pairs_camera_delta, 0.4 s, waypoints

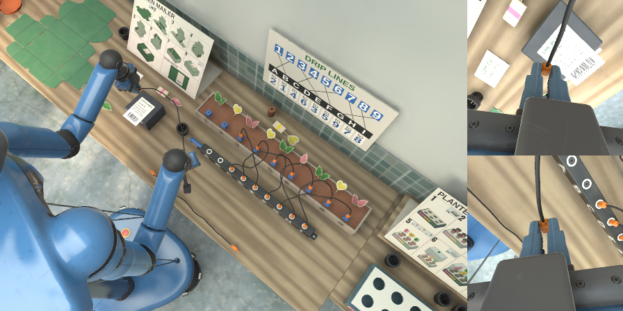R -158 36 1397, 8 9 99, 92 -38 -4, 11. L -381 -261 1509, 13 25 96, -17 96 -23, 11. Base. Camera 1510, 0 -35 -94

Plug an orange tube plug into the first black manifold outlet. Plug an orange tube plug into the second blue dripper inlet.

R: position x=+37 y=-26 z=+20 rotation rx=+20.5 ry=-3.1 rz=+12.9 grip=-11 | L: position x=+146 y=+23 z=-15 rotation rx=-4.3 ry=+15.9 rz=-17.2 grip=-11 | base forward=+0 left=+0 turn_left=+0.0
